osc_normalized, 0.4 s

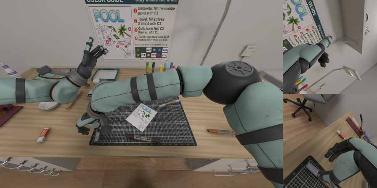R 444 194 66, 0 0 -100, -8 100 0, 31, tips 13 18 104, 20 61 105, 6 61 105. L 594 124 315, -10 -88 46, -99 3 -15, 0, tips 54 -81 67, 19 -57 83, 4 -59 87. Base. Head 0 23. Camera 276 2 431, 72 0 -69, 0 -100 0

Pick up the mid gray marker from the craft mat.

[-0.018, -0.001, -0.086, -0.001, 0.004, 0.016, 0.24, 0.000, 0.000, 0.000, 0.000, 0.000, 0.000, 0.000, 0.000, 0.000, 0.000, 0.000, 0.000, 0.000, 0.000, 0.000, 1.00, 0.000, 0.000, 0.000, 0.000, 0.000, 0.000, 0.000, 0.000, 0.000, 0.000, 0.000, 0.000, 0.000, 0.000]
